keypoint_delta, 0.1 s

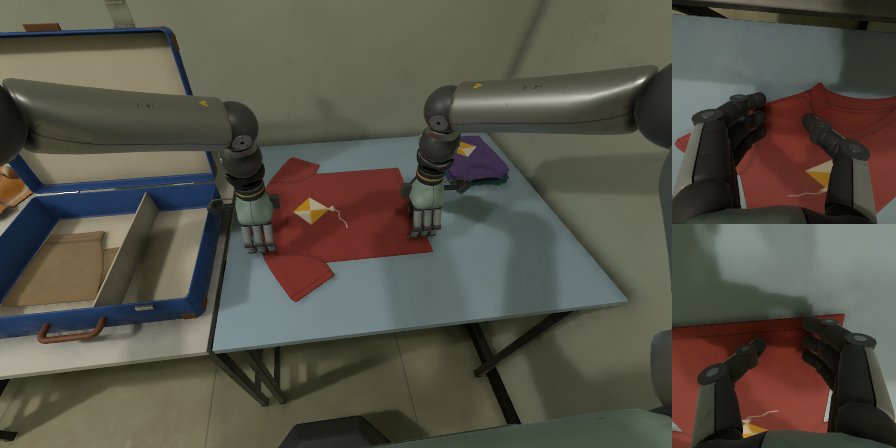R 204 548 480, 1 100 -3, 12 -3 -99, 41, tips 0 -30 145, 23 29 146, 0 29 146, -23 29 146. L -176 549 434, 0 100 -2, -11 2 99, 42, tips 0 31 145, 23 -29 146, 0 -29 146, -23 -29 146. Base. Head -7 49. Camera 1335, 0 75 66, 100 0 0

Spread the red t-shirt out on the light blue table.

R500503500t500499500i500500500m500500500r500500500 L500503500500499495499499504t500500500i500500500m500500500r500500500 B500500500 E500500
